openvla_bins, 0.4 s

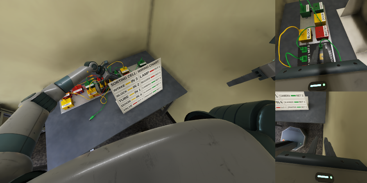R 492 -46 472, -10 31 95, 92 -35 21, 28. L -185 -131 849, 52 16 84, 50 74 -45, 13. Base. Head -19 58. Camera 1526, 0 -52 -85

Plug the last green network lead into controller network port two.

128 128 128 128 128 128 55 128 130 131 128 128 128 14 128 128 128 128 128
